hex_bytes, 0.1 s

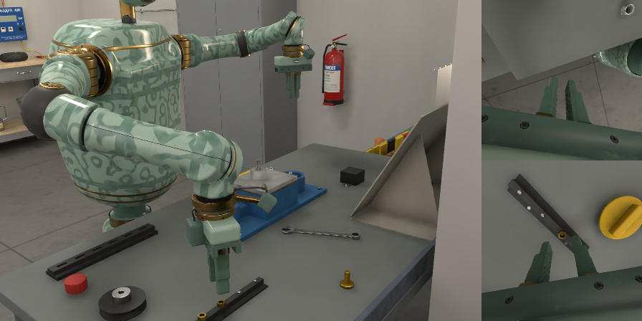R -54 428 689, 0 100 0, 33 1 -94, 30. L 157 278 1527, 0 100 0, -96 0 -28, 13. Base. Camera 491, -1 31 95, 100 4 0

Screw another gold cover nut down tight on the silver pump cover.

800800800800800800B97800800800800800800E22800800800
